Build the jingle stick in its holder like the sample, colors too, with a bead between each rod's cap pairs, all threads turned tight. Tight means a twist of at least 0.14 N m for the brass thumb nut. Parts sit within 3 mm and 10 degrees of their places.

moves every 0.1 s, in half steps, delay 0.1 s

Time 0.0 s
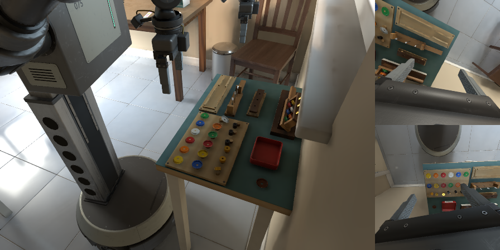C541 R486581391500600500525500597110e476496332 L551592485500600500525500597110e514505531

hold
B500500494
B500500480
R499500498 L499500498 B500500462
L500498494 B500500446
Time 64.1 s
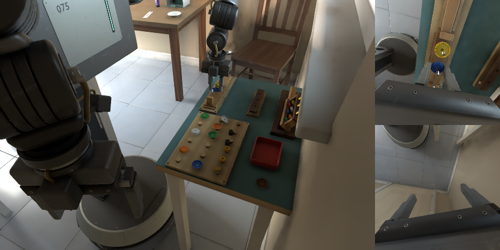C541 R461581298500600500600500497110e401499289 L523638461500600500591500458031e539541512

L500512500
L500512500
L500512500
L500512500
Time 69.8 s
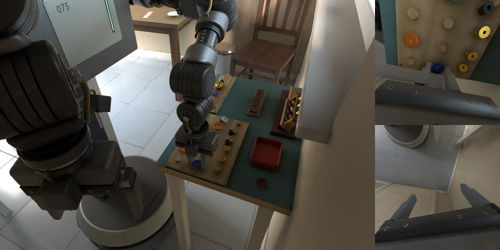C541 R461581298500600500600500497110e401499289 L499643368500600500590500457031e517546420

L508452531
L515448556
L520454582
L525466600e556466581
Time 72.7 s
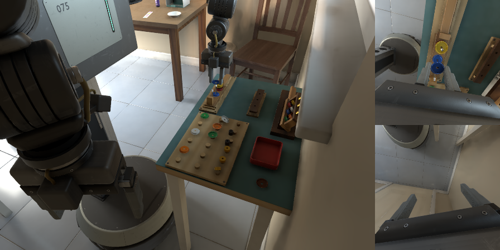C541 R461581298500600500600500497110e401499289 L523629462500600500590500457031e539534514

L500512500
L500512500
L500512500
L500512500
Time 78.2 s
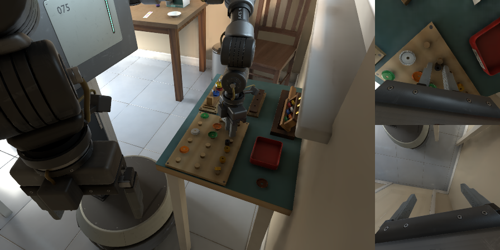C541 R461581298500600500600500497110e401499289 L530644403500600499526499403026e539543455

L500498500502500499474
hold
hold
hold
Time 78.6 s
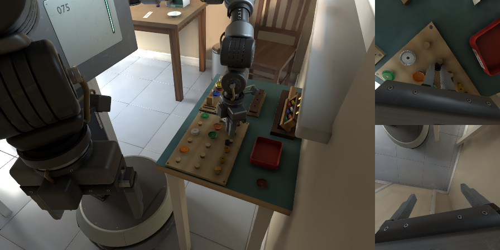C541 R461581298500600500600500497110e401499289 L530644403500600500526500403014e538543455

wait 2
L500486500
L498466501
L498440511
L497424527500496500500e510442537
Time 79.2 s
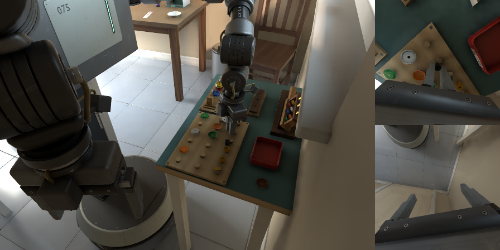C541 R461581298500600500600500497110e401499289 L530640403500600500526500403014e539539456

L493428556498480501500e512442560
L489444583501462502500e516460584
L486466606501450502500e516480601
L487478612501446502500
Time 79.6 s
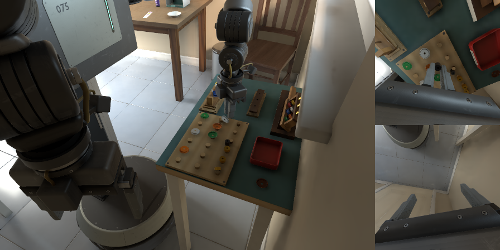C541 R461581298500600500600500497110e401499289 L529629413501600500537499407014e541532466

L487488612500448500500
L485490613500450500500
L485490613503452501500
L485490613503450501500
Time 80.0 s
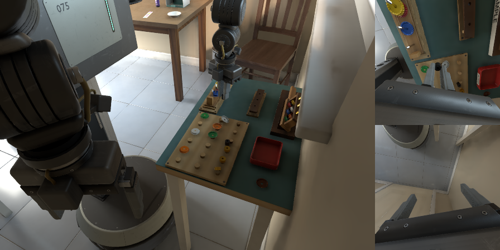C541 R461581298500600500600500497110e401499289 L526625437501600499570499428014e543531492

L487496607501448502500e483498607
L488502599500450500500
L491514572500468500500
L493518545502486499500
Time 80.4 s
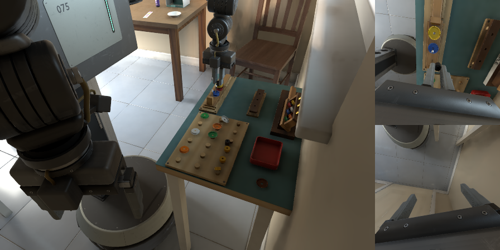C541 R461581298500600500600500497110e401499289 L523624457500600500589500455014e539531511

L497516520
hold
hold
hold
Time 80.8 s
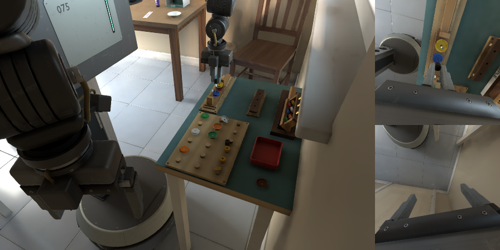C541 R461581298500600500600500497110e401499289 L523627461500600500591500458014e539533513

hold
hold
L500502500
L499506498
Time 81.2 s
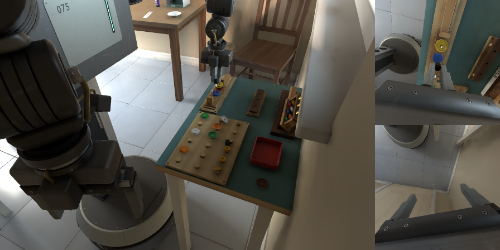C541 R461581298500600500600500497110e401499289 L523627461500600500590500457014e539533513

L500510500
L500510500
L500512500
L500512500
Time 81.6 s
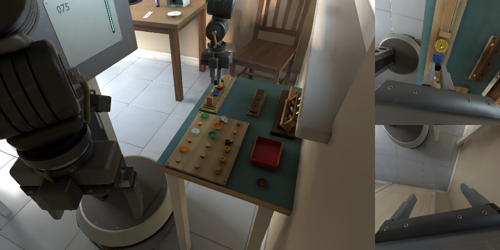C541 R461581298500600500600500497110e401499289 L523629461500600500590500457014e539534513

L500512500
L500512500
L500512500
L500512500
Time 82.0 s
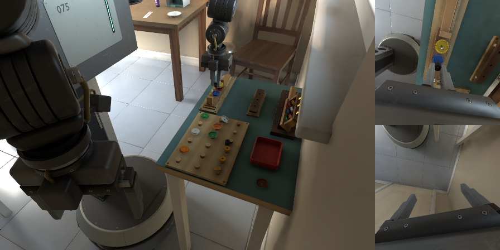C541 R461581298500600500600500497110e401499289 L523631461500600500591500457014e539536512

L500512500
L500512500
L500512500
L500512500
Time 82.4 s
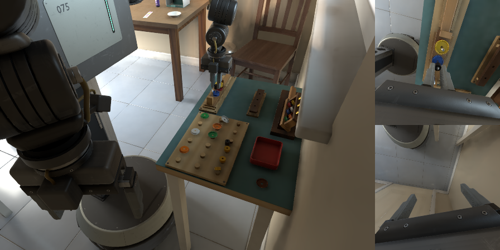C541 R461581298500600500600500497110e401499289 L523634461500600500590500457014e540538512

L500512500
L500512500
L500512500
L498512501
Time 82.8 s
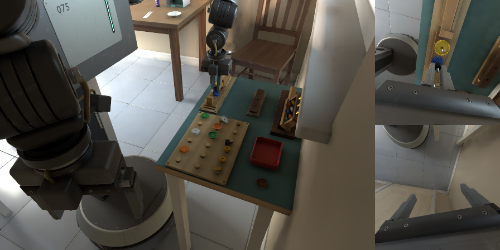C541 R461581298500600500600500497110e401499289 L523636460500600500591500457014e540540511

L500512500
L500512500
L500512500
L498508501498500501513
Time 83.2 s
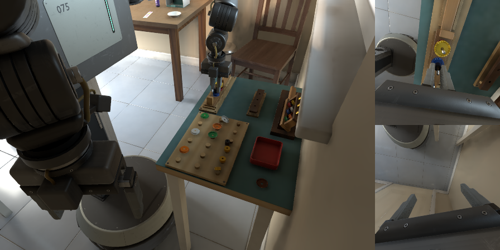C541 R461581298500600500600500497110e401499289 L523639461500600500590500457014e540542511

L500504500
L500500500500500500500
hold
hold
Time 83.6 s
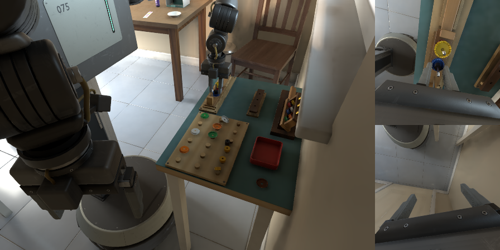C541 R461581298500600500600500497110e401499289 L523639461500600500590500457027e540542511

L500500500
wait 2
L500484500
L499468498e499474498
L494446485e502458489
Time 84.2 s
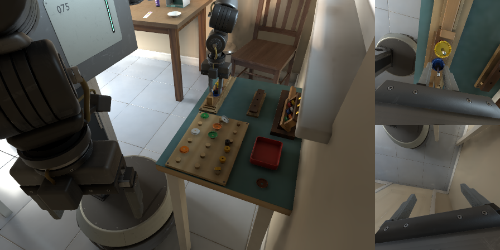C541 R461581298500600500600500497110e401499289 L523638461500600500590500457027e540540512

L484436468500500500504e507450467
L472450436e516462428
L462474410500500500507e520476388
L455498397501500502500e516496368
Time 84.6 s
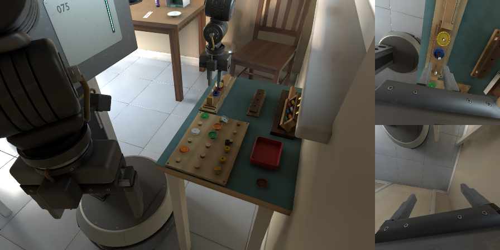C541 R461581298500600500600500497110e401499289 L520628455501600500591499458031e541533505

L456506395501500502503e509502366
L454514395e502510369
L455514397498500501503
L452518396
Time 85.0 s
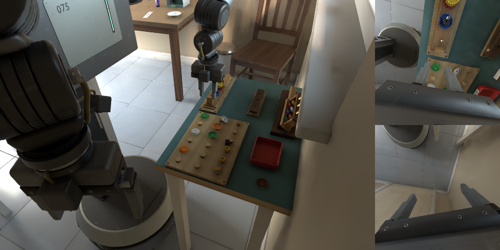C541 R461581298500600500600500497110e402499289 L511629432500600500591500458040e542534473

L455518397498500501503
L458524405500500500500
L463530418
L475534445
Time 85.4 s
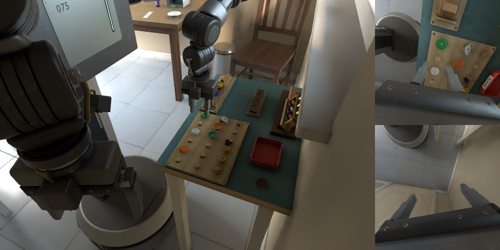C541 R461581298500600500600500497110e402499289 L502633413500600500591501458043e538539452

L486532469
L496520489e494512485
Le498500494
hold
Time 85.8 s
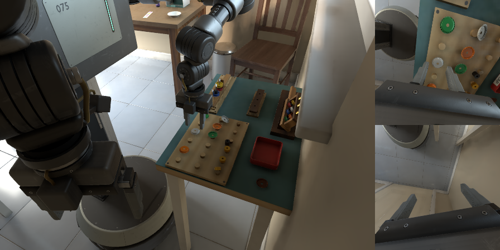C541 R461581298500600500600500497110e401499289 L499638407499600500591501458043e536542448

L500500500
hold
L501508502
L501518502
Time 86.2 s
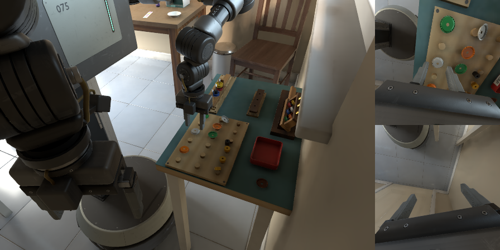C541 R461581298500600500600500497110e401499289 L499638407500600500591500458043e536543448

L500528500
L500534500
L498528501
L500516500
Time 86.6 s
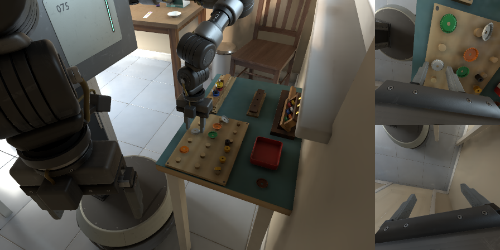C541 R461581298500600500600500497110e401499289 L499644407500600500591500458043e535547448

hold
hold
L500498500499500498460
L500498500499500498460
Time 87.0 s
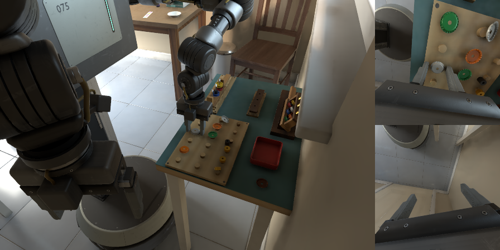C541 R461581298500600500600500497110e401499289 L499645407500600500591500457043e535548447

L500500500500500500460
L500500500500500500465
hold
hold
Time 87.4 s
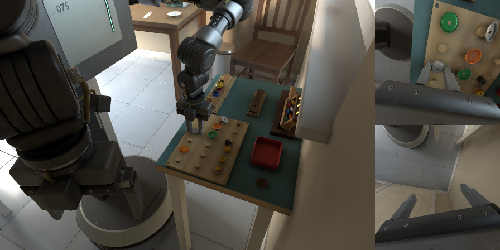C541 R461581298500600500600500497110e401499289 L499645407500600500591500458031e535548447

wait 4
L498486501
L501468504
L507446519
L516434537
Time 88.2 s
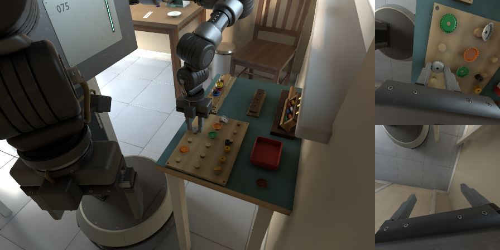C541 R461581298500600500600500497110e401499289 L499641407500600500591500457031e535546447

L528440562e523446568
L536454585e526456591
L541470598e526468608
L544480601e520480616
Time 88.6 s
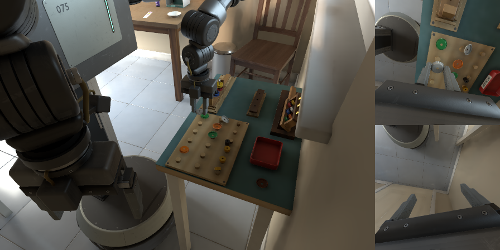C541 R461581298500600500600500497110e401499289 L505630420501600499591499458031e540536460

L545486603e514486623
L545488603e508488629
L543488603e500488630
L544488601
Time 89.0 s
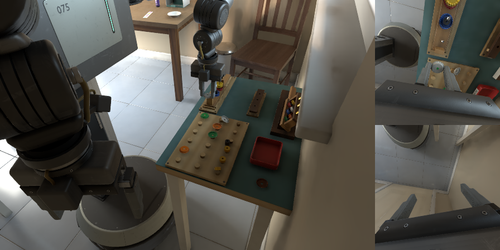C541 R461581298500600500600500497110e401499289 L515627442500600499590500457031e543532490

L541494598
L538502588
L528512564
L519518540
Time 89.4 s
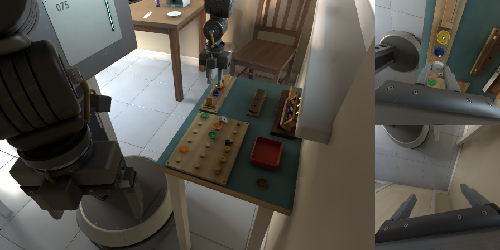C541 R461581298500600500600500497110e402499288 L522627459500600499591500458031e539533512

L506514517
L502506506
L500500500500500500500
hold
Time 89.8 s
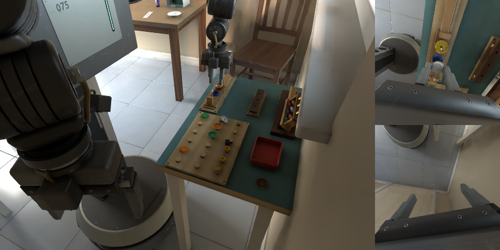C541 R461581298500600500600500497110e402499288 L523629461500600500590500457031e539535514

hold
hold
L501502497
L501504497
L499508498
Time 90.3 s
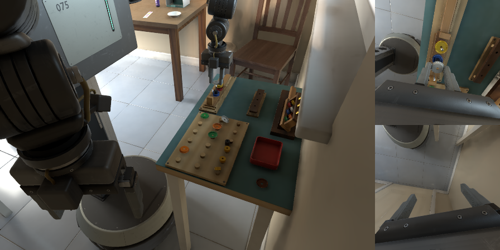C541 R461581298500600500600500497110e402499289 L523629461500600500591500458031e539535514

L498510501
L498512501
L500512500
L500512500
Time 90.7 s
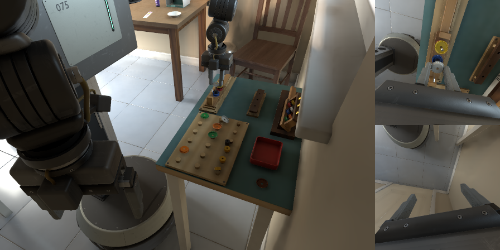C541 R461581298500600500600500497110e402499289 L523631461500600500591500458031e539537514

L500512500
L500512500
L500512500
L500512500
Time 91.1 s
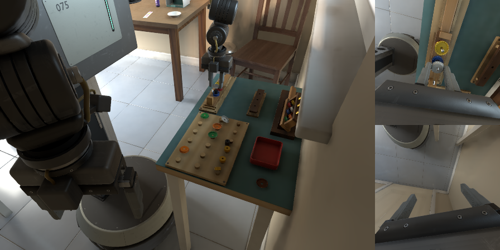C541 R461581298500600500600500497110e402499289 L523634461500600500591500457031e539538513

L500512500
L500512500
L500510500
L500512500
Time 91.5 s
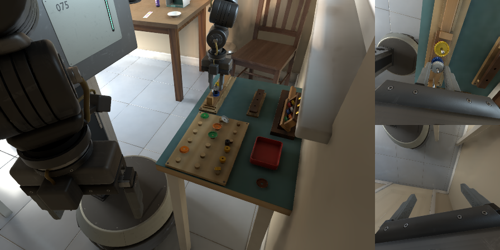C541 R461581298500600500600500497110e402499288 L523636461500600500591500458031e539540513

L500512500
L500512500
L500508500500500500512
hold
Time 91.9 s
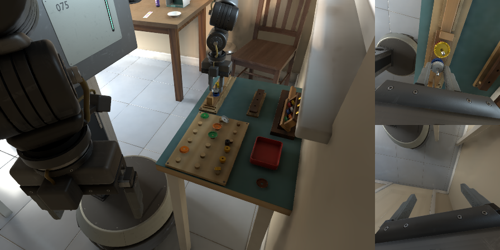C541 R461581298500600500600500497110e402499288 L523638461500600500591500457031e539542513

hold
hold
hold
hold
L500486500
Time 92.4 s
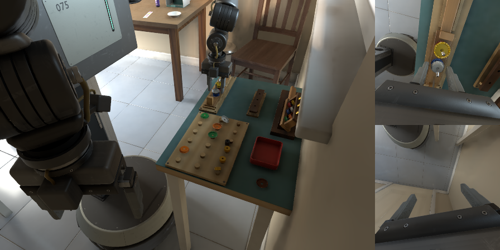C541 R461581298500600500600500497110e402499289 L523639461500600500591500457043e539542513

L499470498e499474498
L503448486e501456487
L507440472502496499500
L512450459507476497500
